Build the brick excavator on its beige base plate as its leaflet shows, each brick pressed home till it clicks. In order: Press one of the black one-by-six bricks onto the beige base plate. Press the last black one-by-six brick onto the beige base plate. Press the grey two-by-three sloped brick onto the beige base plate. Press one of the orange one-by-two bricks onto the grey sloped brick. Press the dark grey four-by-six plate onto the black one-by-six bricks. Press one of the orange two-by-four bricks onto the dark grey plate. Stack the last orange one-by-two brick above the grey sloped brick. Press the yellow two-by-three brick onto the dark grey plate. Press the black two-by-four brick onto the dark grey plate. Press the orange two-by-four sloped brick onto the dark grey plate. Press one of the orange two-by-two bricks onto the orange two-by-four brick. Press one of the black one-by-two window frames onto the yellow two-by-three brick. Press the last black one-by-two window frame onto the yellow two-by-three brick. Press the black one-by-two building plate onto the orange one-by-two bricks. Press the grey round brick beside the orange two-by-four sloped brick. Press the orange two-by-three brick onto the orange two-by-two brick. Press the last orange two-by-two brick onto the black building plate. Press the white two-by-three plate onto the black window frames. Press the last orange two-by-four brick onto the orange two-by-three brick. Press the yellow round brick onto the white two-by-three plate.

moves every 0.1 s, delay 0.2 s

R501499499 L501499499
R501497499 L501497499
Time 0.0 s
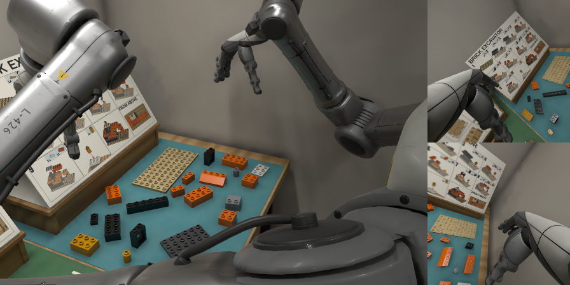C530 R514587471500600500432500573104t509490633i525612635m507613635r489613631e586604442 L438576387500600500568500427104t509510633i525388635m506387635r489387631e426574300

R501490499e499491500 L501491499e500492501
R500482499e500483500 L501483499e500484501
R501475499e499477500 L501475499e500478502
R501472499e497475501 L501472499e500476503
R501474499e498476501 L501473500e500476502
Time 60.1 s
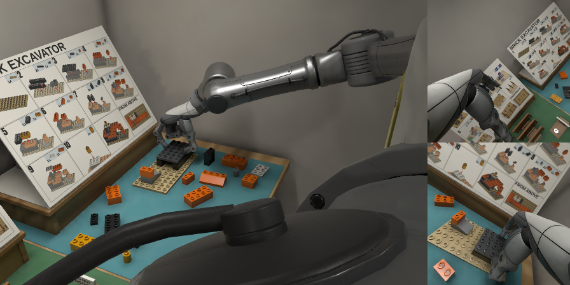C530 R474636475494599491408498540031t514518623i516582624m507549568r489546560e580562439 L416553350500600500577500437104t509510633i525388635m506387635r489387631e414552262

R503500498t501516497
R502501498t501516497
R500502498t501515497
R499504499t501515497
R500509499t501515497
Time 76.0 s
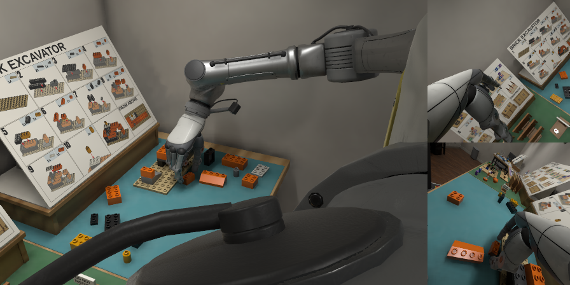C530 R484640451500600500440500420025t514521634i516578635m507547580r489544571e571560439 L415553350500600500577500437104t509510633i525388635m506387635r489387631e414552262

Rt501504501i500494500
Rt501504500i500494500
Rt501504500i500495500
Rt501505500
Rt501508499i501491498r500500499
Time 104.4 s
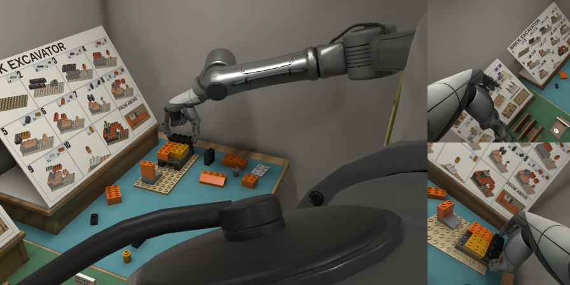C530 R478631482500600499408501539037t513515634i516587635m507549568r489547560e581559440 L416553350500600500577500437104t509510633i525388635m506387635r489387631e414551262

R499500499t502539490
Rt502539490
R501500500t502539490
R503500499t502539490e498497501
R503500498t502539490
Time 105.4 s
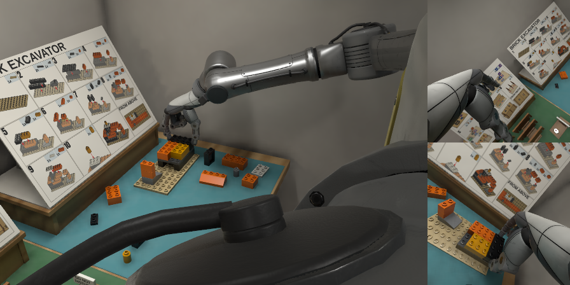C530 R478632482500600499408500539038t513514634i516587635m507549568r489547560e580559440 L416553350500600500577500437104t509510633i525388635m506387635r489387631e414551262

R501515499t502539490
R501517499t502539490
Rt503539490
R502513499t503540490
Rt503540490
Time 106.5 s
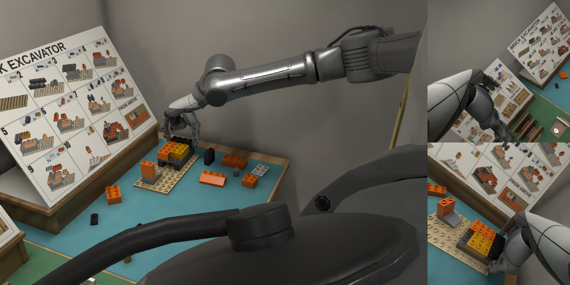C530 R478634482500600499408501539041t512511634i516588635m507549568r489547560e579560440 L415554350500600500577500437104t509510633i525388635m506387635r489387631e414552262

R501485498i500501500
R501480498t499496500i500504500
R501477499t499494500i500508500m500499505r500498505
R500481499t499496500i500506500m500498508r500497507
R500490499m500498508r500497507
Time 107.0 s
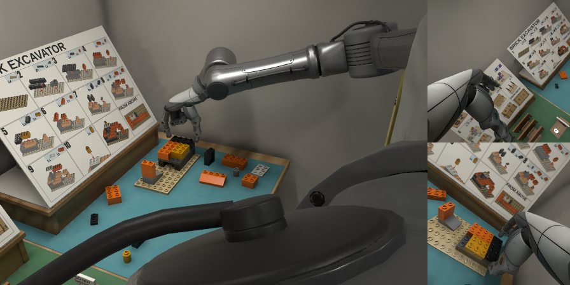C530 R478627482500600499408500539047t511507634i516592635m507549569r489546561e582556441 L416553350500600500577500437104t509510633i525388635m506387635r489387631e414551262

Rm500500506r500499506
Rm500500504
Rm500500503r500500503
hold
R500499498
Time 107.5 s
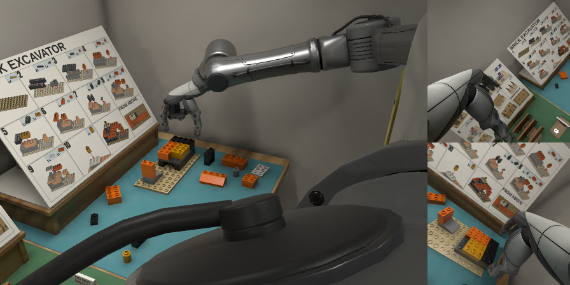C530 R478625482500600499408501539049t511506634i516595635m507547579r489544571e582555441 L416553350500600500577500437104t509510633i525388635m506387635r489387631e414551262

R499498497
hold
hold
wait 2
Re497517495
Re496527492
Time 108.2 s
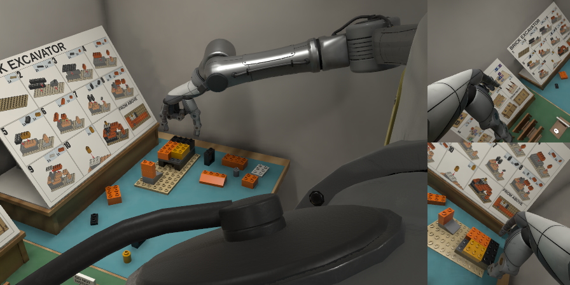C530 R478624482500600499408501539049t511506634i516595635m507547580r489544571e582555441 L416553350500600500577500437104t509510633i525388635m506387635r489387631e414551262

Re495532489
Re493532487
Re491531486
Re488529486
Re489523488
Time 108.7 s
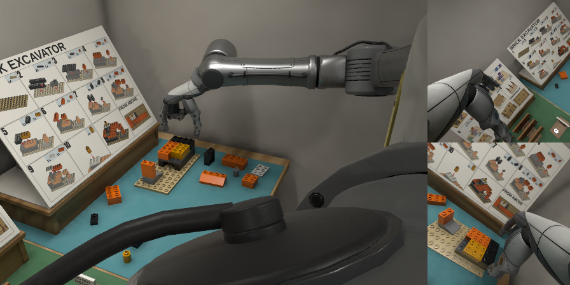C530 R478624482500600499408500539049t511506634i516595635m507547580r489544571e581571435 L416553350500600500577500437104t509510633i525388635m506387635r489387631e414551262

hold
hold
hold
R504495494t500499500i501502500
R508491488500499500500t499496500i500505500
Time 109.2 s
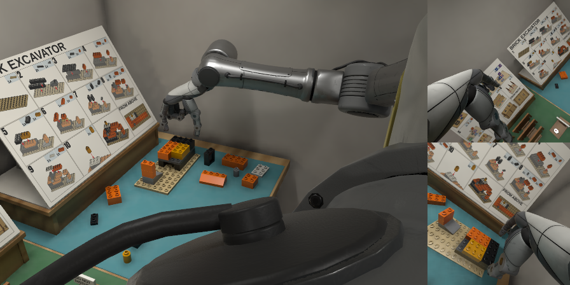C530 R478624482500600499408501539049t511506634i516595635m507547580r489544571e579576433 L416553350500600500577500437104t509510633i525388635m506387635r489387631e414552262

R515492479
R521495471500499500500
R526500463500498500500
R529504459500498500500
R529510458500498500500
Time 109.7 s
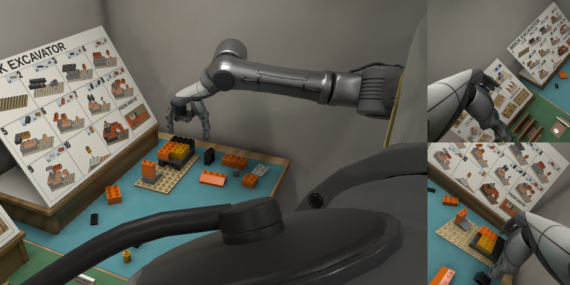C530 R486622470500600500407500537055t511502634i516600635m507547580r489544571e593579431 L416553350500600500577500437104t509510633i525388635m506387635r489387631e414552262

R528514460500498500500
R522519467499498499500
R516522477
R509521487
R504517494500499500500
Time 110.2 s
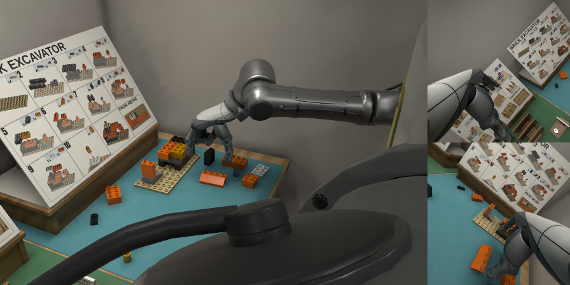C530 R498630452500600500406500534055t511502634i516600635m507547580r489544571e608585424 L416553350500600500577500437104t509510633i525388635m506387635r489387631e414552262

R501510498
R501505499
hold
hold
hold
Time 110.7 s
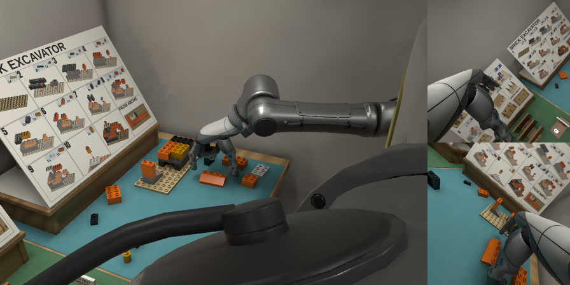C530 R499636450500600500406500534055t511502634i516600635m507547580r489544571e609587422 L416553350500600500577500437104t509510633i525388635m506387635r489387631e414552262

R500505499t500503500i500495500
R501510499t500504500i500493500
R501512499t500504500
R501510499t500504500i500494500
R500508499t500504500i500494500
R500505499t500504500i500494500
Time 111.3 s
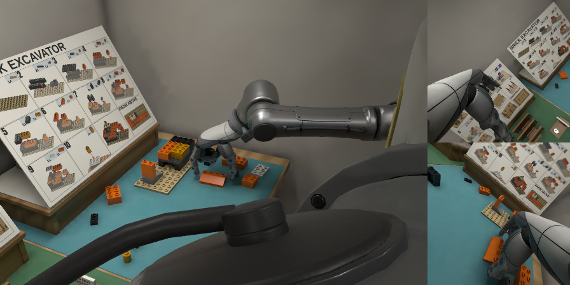C530 R500640450500600500406500534048t511506634i516594635m507547580r489544571e609589420 L416553350500600500577500437104t509510633i525388635m506387635r489387631e414552262

Rt500504500i500494500
Ri500495500
Rt500503500i500495500
Rt500512499i501487499m500500499r500500499
Rt502527496i503473495m500500497r500500497
Rt503539492i505462490m500500496
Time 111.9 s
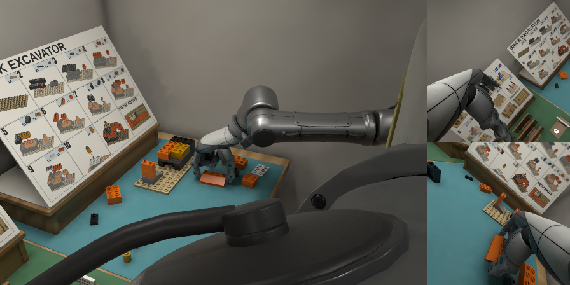C530 R499642450500600500406500533040t512510634i516586635m507547580r489544571e609590420 L416553350500600500577500437104t509510633i525388635m506387635r489387631e414552262

Rt503538492r500500497
Rt503539491i505461488m500500497r500500497
R500499499t503539491m500500497r500500497
R500494499500499500500t503539491m500500497r500500497
R500489498500498500500t503539491m500500497r500501497
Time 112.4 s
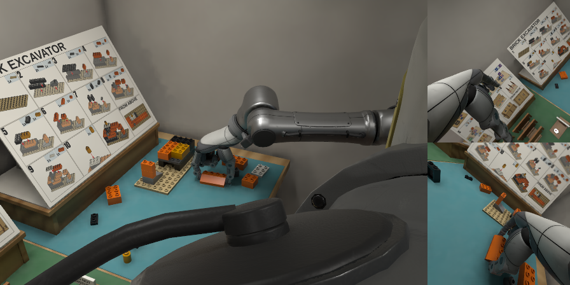C530 R500642450500600500406500534037t512512634i518585635m507547575r489544567e609590420 L416553350500600500577500437104t509510633i525388635m506387635r489387631e414552262

R500488498500495500500t503539491m500500497r500501497
R500492498500491500500t504539491m500500497r500501497
R499495497500486500500t504539491m500500497
R499496496500483500500t504539491m500501498r500501498
R498496494500482500500t504539491
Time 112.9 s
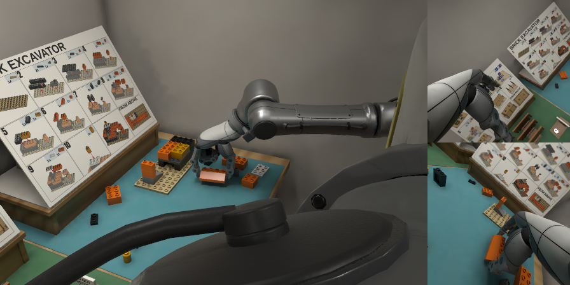C530 R499638450500600500403500524037t512512634i520585636m507547570r489545562e609584424 L416553350500600500577500437104t509510633i525388635m506387635r489387631e414552262

R498496493500482500500t505539491i501461488m500501499r500502499
R498496493500482500500t505539491m500501499
R498497493499482500500t505539491
R498498493499482500500t505540491
R498498493500481501500t506540491i506462489
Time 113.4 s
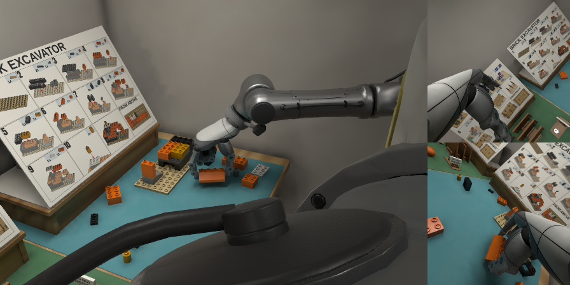C530 R498637447500600501400500490038t512512634i515585635m507549568r489547560e607576430 L416553350500600500577500437104t509510633i525388635m506387635r489387631e414552262

R498498493500481500500t505540491
R498498492500482500500t505540491
R497498492500482500500t505539491
R498499492500482500500t505539491
R497499493500482500500t505539491
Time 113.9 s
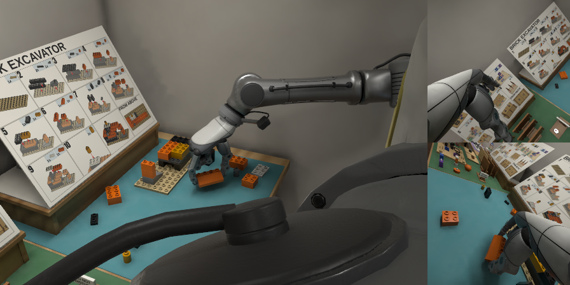C530 R497637443499600501410500457038t512512634i517585635m507549568r489547560e601572433 L416553350500600500577500437104t509510633i525388635m506387635r489387631e414552262

R497499492499482500500t505540491
R498499493500482499500t505540491
R498500493500482499500t505539491
R498501493500482500500t506539491
R498500494500482500500t506539491
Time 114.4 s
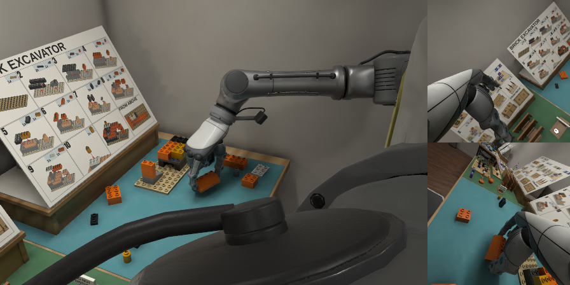C530 R495637440499600501429500429038t512512634i517585635m507549568r489547560e592572435 L416553350500600500577500437104t509510633i525388635m506387635r489387631e414552262

R498501494500482500500t506540491
R498501494500483500500t506540491
R499502495500485500500t506540491
R500502496500488499500
R500505498501492499500
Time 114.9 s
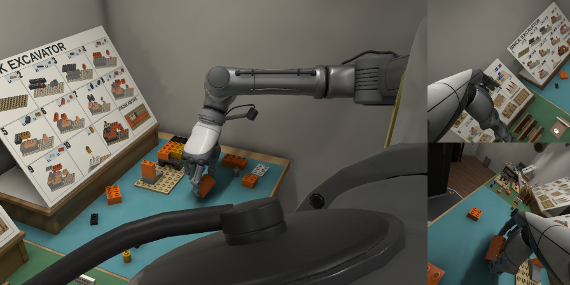C530 R494638437498600500456499410038t512512634i517585635m507549568r489547560e583572435 L415553350500600500577500437104t509510633i525388635m506387635r489387631e414552262

R500507499501496500500
R501507499
R501505500
hold
R500499499500500500500
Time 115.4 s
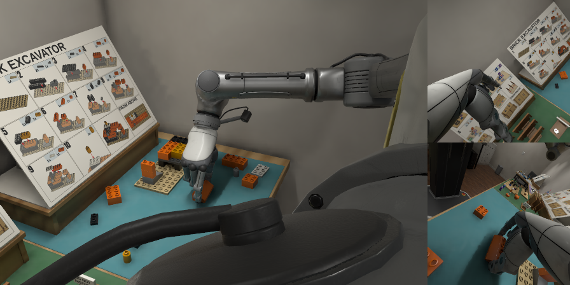C530 R494642437498600501466500406038t512512634i517585635m507549568r489547560e580573434 L416553350500600500577500437104t509510633i525388635m506387635r489387631e414552262

hold
hold
R501499499t505530495i502470493
Rt502510499i500490499
Rt500499500i500501500
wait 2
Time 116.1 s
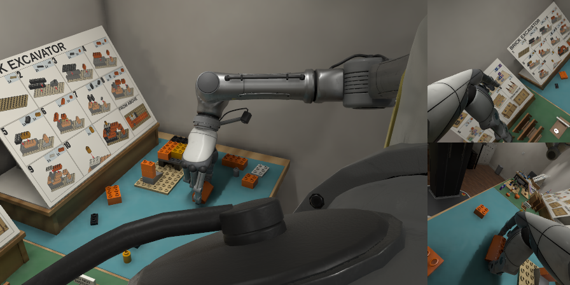C530 R494642437498600500466500406041t512511634i517586635m507549568r489547560e580573434 L416553350500600500577500437104t509510633i525388635m506387635r489387631e414552262

Rt500501500i500501500
Rt500498500i501503500
Rt499495500i500508500m500499504r500498503
Rt499492500i500512500m500498507r500497507
Rt499492500i499511500m500498508r500497507
Rt499496500i499506500m500500507r500499506
Rm500500505r500500504
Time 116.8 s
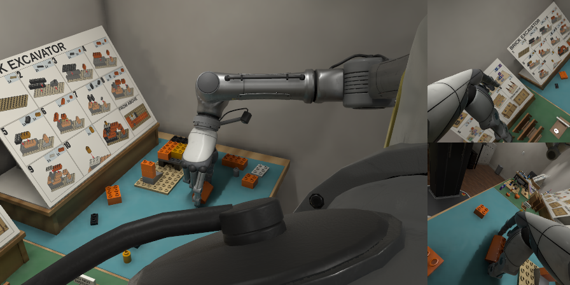C530 R494642437498600500466500406053t511503634i517597635m507547573r489544565e580573434 L415553350500600500577500437104t509510633i525388635m506387635r489387631e414552262

R501498499t500501500m500500504r500500503
R501492499m500500502
R500486499r500500501
R500485499500504500500
R501487499500508500500
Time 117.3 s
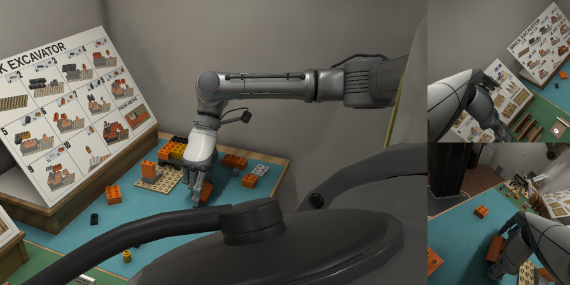C530 R494640437498600501466500406056t511501634i517601635m507547580r489544571e581572435 L415553350500600500577500437104t509510633i525388635m506387635r489387631e414552262

R501490499500513500500
R500492500500517500500
R500494499499519500500
R500495499500519500500
R500494499500518501500
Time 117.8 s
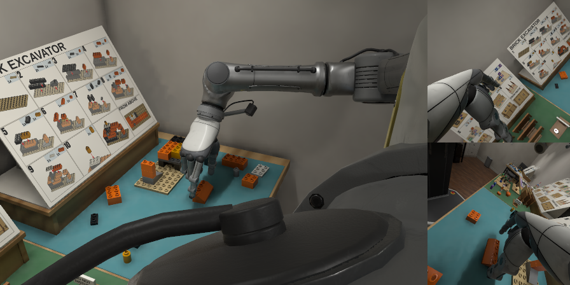C530 R494635437499600501446500416056t511502634i517601635m507547580r489544571e588571435 L416553350500600500577500437104t509510633i525388635m506387635r489387631e414552262

R500495499500518501500e515497500
R501496500500519500500e514498499
R501497499500519500500e513501498
R500496499500519501500
R500497499500518501500
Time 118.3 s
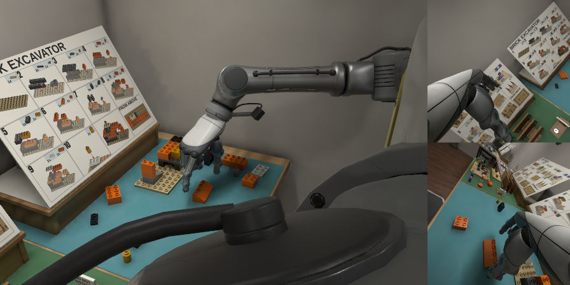C530 R494633437500600501420500440056t511502634i517601635m507547580r489544571e597570435 L416553350500600500577500437104t509510633i525388635m506387635r489387631e414552262

R500497499500518500500
R500497499501518500500
R500497499501519501500
R500498499500519501500
R500498499500518500500
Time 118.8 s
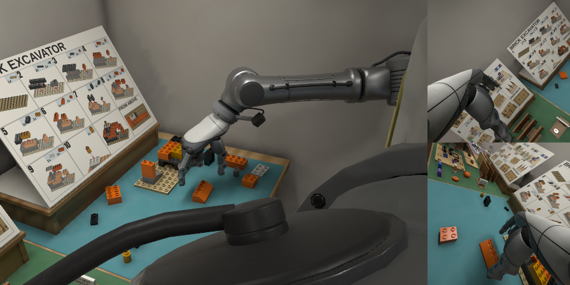C530 R493631437500600501405500470056t511502634i517601635m507547580r489544571e604573432 L416553350500600500577500437104t509510633i525388635m506387635r489387631e414552262

R500497499500518500500
R500498499501519500500
R501499499501519500500
R500498499500519500500
R500498499500518500500
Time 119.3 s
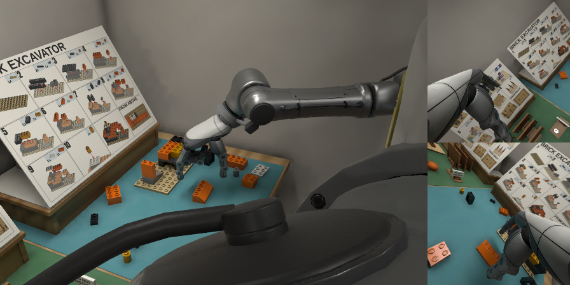C530 R493630437500600501400500505056t511502634i517601635m507547580r489544571e606581427 L416553350500600500577500437104t509510633i525388635m506387635r489387631e414552262

R499499499501518500500
R500499499501518500500
R500499499501519500500
R500499499500519500500
R500499499500518500500
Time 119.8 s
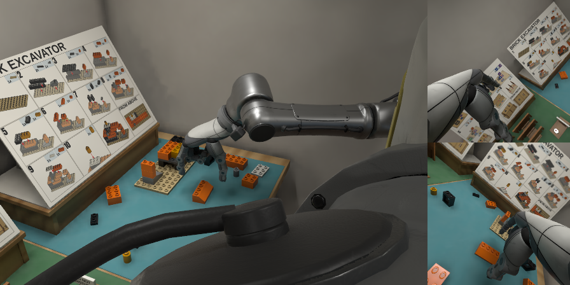C530 R493630437500600500408500539056t511502634i517601635m507547580r489544571e604590421 L415553350500600500577500437104t509510633i525388635m506387635r489387631e414552262

R500499499500518499500
R500500499501518499500
R499499499501518499500
R500499499500519499500
R500499499500519500500
